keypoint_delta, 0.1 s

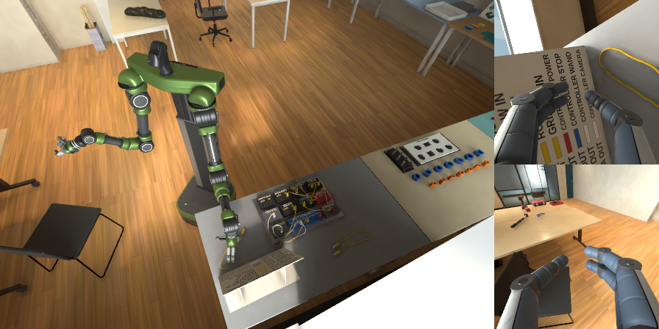R -1173 1171 1010, -92 34 21, 19 -8 98, 25, tips 0 -21 146, 12 20 147, -12 20 147. L -104 1418 420, -3 74 -67, 2 67 74, 24, tips 0 21 146, 12 -20 146, -12 -20 147. Base. Camera 1520, -1 80 60, 100 1 0

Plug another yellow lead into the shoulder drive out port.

R500500500500500500500500500t500499500i500501500m500500500 L501501500490512520462512514t500501500i500500501m500500500 B500500500
